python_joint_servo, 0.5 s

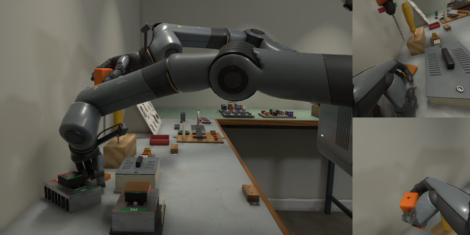R joints 110 69 -97 84 -103 37 -69, 739 -122 1128, 51 64 -58, 79 -62 1, 36, tips 17 16 124, 25 68 125, 6 69 124, -15 69 121. L joints 104 15 -142 33 -159 -55 -54, 703 2 859, -20 -16 -97, -55 84 -3, 4, tips 17 -32 108, 25 -61 109, 6 -44 75, -13 -40 67. Torso joints 555. Base. Camera 418 770 1160, 11 -98 -15, -99 -11 1
right.servo_j([1.923, 1.204, -1.698, 1.468, -1.803, 0.638, -1.197])
right.gripper.move(0.036)
right.move_thumb(0.017, 0.016, 0.124)
right.move_index(0.025, 0.068, 0.125)
right.move_middle(0.006, 0.069, 0.124)
right.move_ring(-0.015, 0.069, 0.121)
left.servo_j([1.814, 0.260, -2.472, 0.570, -2.768, -0.960, -0.944])
left.gripper.move(0.004)
left.move_thumb(0.017, -0.032, 0.108)
left.move_index(0.025, -0.061, 0.109)
left.move_middle(0.006, -0.044, 0.075)
left.move_ring(-0.013, -0.040, 0.067)
torso.move(0.555)
base.move(0.000, 0.000, 0.000)

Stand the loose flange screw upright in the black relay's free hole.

right.servo_j([1.921, 1.201, -1.698, 1.462, -1.798, 0.638, -1.203])
right.gripper.move(0.021)
right.move_thumb(0.021, 0.057, 0.111)
right.move_index(0.024, 0.048, 0.118)
right.move_middle(0.006, 0.055, 0.119)
right.move_ring(-0.017, 0.066, 0.120)
left.servo_j([1.774, 0.242, -2.466, 0.512, -2.781, -0.977, -0.942])
left.gripper.move(0.005)
